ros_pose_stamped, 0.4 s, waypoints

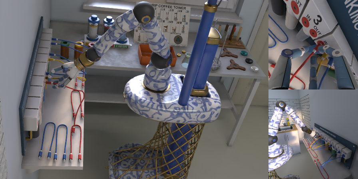R 598 80 188, 74 10 -66, 33 -92 23, 31, tips 0 -23 147, 20 12 147, -20 11 147. Base. Camera 508 1518 1253, -17 -79 -59, -98 11 14
pose: {position: {x: 0.5977, y: 0.0799, z: 0.1876}, orientation: {x: 0.888, y: 0.202, z: 0.410, w: 0.038}}
gripper: {position: 0.0306}
thumb: {thumb_x: 0.0000, thumb_y: -0.0233, thumb_z: 0.1468}
index: {index_x: 0.0203, index_y: 0.0119, index_z: 0.1472}
middle: {middle_x: -0.0201, middle_y: 0.0114, middle_z: 0.1469}
base: {forward: 0.0000, left: 0.0000, turn_left: 0.000}

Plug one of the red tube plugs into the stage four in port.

pose: {position: {x: 0.6009, y: 0.0800, z: 0.1864}, orientation: {x: 0.888, y: 0.202, z: 0.410, w: 0.038}}
gripper: {position: 0.0184}
thumb: {thumb_x: 0.0000, thumb_y: -0.0173, thumb_z: 0.1468}
index: {index_x: 0.0138, index_y: 0.0087, index_z: 0.1472}
middle: {middle_x: -0.0151, middle_y: 0.0083, middle_z: 0.1469}
